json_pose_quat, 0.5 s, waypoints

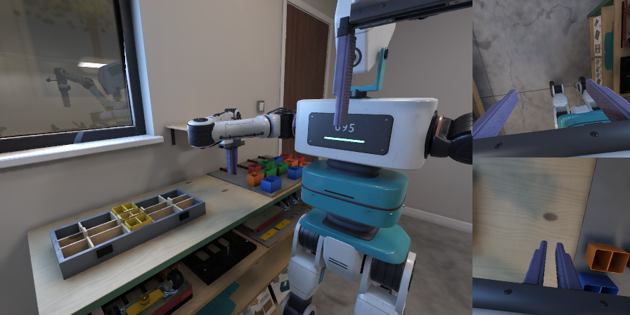R 64 -510 113, 1 0 -100, -100 0 -1, 17. L 414 150 413, 0 0 -100, 0 -100 0, 128. Base. Camera 753 197 443, -69 -68 -26, -70 72 -2
{"right": {"position": [0.064, -0.510, 0.113], "rotation": [0.001, -0.706, 0.708, -0.004], "gripper": 0.017}, "left": {"position": [0.414, 0.150, 0.413], "rotation": [0.001, 1.000, 0.001, 0.000], "gripper": 0.128}, "base": [0.000, 0.000, 0.000]}

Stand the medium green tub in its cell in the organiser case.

{"right": {"position": [-0.133, -0.495, 0.110], "rotation": [-0.001, -0.707, 0.708, -0.001]}, "left": {"rotation": [0.000, 1.000, 0.000, 0.000]}}
